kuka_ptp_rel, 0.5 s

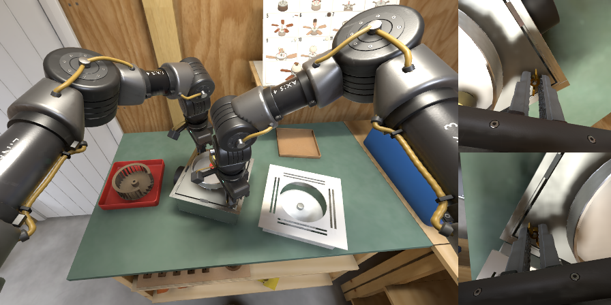R joints 105 -4 -120 103 -57 8 -104, 445 -4 117, 0 0 -100, 88 48 0, 12. L joints 96 2 -117 59 -70 19 88, 628 98 117, 0 0 -100, 88 48 0, 12. Torso joints 773. Base. Head 0 47. Camera 130 0 649, 68 0 -73, 0 -100 0

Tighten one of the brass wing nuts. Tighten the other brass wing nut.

R: PTP_REL {A1 -3.92, A2 1.71, A3 5.73, A4 -0.66, A5 -7.09, A6 -2.39, A7 52.27}
R: GRIP(0.0)
L: PTP_REL {A1 4.23, A2 -1.64, A3 -10.98, A4 4.18, A5 10.29, A6 6.75, A7 -43.74}
L: GRIP(0.0)
